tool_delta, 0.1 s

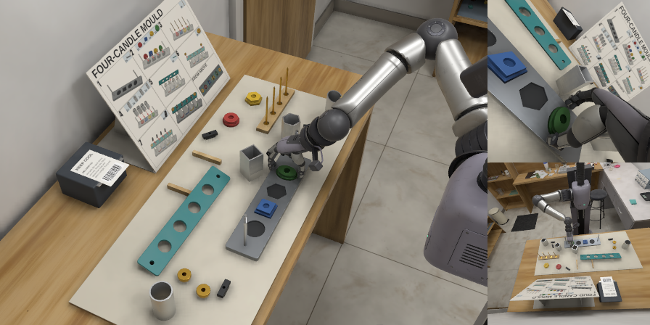R 104 1026 959, 0 100 0, -89 0 46, 60, tips 13 3 105, 20 75 106, 5 76 105, -9 33 55. Base. Camera 1063, 0 72 69, 100 0 0

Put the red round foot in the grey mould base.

R497505471500500501500t500500500i500500500m500500500r500500499 B500500500
